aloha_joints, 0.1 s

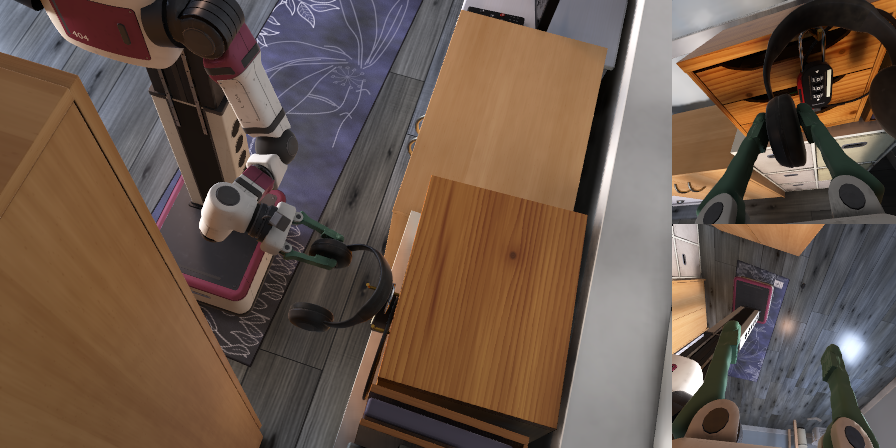R joints 13 134 119 -45 82 -155, 271 -287 432, 0 0 -100, 0 -100 0, 100. L joints 5 26 108 -49 -107 -106, 329 527 248, -3 95 -31, 100 4 2, 32. Torso joints 931. Camera 791 679 1374, -41 -13 -90, -32 95 1
[0.091, 0.457, 1.882, -0.851, -1.867, -1.851, 0.32, 0.228, 2.331, 2.080, -0.789, 1.428, -2.711, 1.00, 0.931]

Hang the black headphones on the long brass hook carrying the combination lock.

[0.058, 0.437, 1.806, -0.928, -1.778, -1.784, 0.00, 0.231, 2.329, 2.081, -0.790, 1.430, -2.708, 1.00, 0.931]
